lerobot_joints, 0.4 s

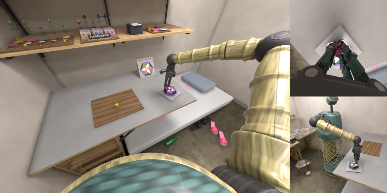R joints 122 44 41 93 -67 -65 -30, 804 -346 112, 1 1 -100, 90 -44 1, 18. Torso joints 581. Base. Head -10 44. Camera 131 -16 653, 71 -13 -70, -18 -98 0
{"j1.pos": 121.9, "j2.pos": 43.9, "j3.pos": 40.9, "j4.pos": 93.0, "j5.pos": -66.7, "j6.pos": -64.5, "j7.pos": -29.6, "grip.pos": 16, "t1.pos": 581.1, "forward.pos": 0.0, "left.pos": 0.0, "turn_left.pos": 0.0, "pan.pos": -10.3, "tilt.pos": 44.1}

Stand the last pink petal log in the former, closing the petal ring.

{"j1.pos": 121.3, "j2.pos": 44.9, "j3.pos": 40.1, "j4.pos": 92.1, "j5.pos": -67.5, "j6.pos": -64.2, "j7.pos": -29.7, "grip.pos": 11, "t1.pos": 581.7, "forward.pos": 0.0, "left.pos": 0.0, "turn_left.pos": 0.0, "pan.pos": -10.3, "tilt.pos": 44.1}
